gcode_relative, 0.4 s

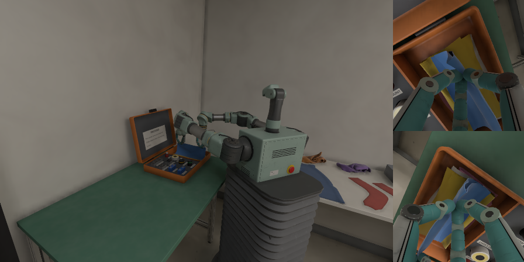R 571 121 114, 12 -3 -99, -68 72 -11, 0, tips 0 -14 145, 6 1 147, -4 1 147. L 702 245 110, 21 -2 -98, 68 -72 17, 2, tips 0 16 144, 4 1 147, -6 1 147. Base. Camera -607 678 622, 88 -38 -28, -39 -92 4

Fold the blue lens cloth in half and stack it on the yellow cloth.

T1 G91 G1 X-9.7 Y11.3 Z17.3 A1.2 B0.8 C0.0 S10.1
T2 G91 G1 X-8.5 Y12.3 Z17.2 A1.1 B1.6 C0.0 S14.3
